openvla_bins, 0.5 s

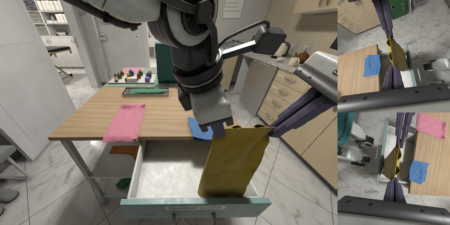R 262 45 310, -22 68 70, -2 -72 69, 3. L 124 46 311, 44 59 68, 1 75 -66, 3. Base. Head 0 34. Camera 1259, 0 -83 -56

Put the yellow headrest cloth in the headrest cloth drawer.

131 133 125 127 127 129 0 131 133 125 127 128 127 0 128 128 128 128 128
